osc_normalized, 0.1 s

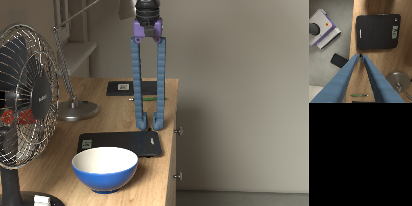R 450 -695 29, -8 -9 -99, 71 -70 0, 15. Camera 1371 399 539, -62 -72 -30, -76 65 -1

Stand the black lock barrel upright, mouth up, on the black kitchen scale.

[-0.006, 0.000, -0.013, 0.000, 0.000, 0.000, 0.85]
